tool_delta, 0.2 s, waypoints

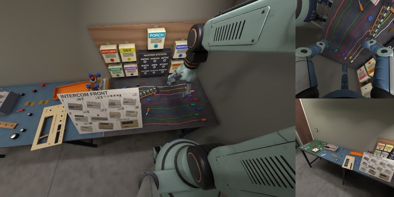R 172 419 309, 1 100 -1, -13 1 99, 93, tips 0 -55 147, 47 27 146, -48 28 147. Base. Head -5 60. Camera 713, 0 87 50, 100 0 0

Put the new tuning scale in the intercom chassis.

R532532537500500493501t500500500i500500500m500500500 B500500500 E499499
